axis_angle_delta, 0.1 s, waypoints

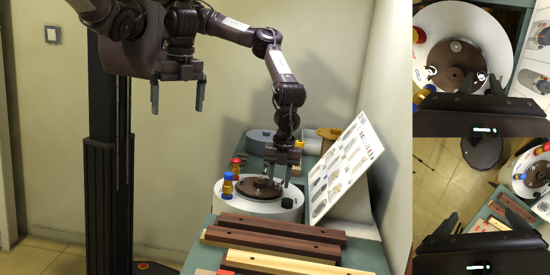R 323 -281 1158, 0 -1 -100, 58 82 -1, 110. L 521 41 882, 0 0 -100, 97 25 0, 38. Base. Camera 833 -1193 1430, -40 86 -31, 90 44 6

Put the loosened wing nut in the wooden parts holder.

right position: 0.0 0.1 0.0
left position: 0.1 0.0 0.0
base: 0.0 0.0 0.0
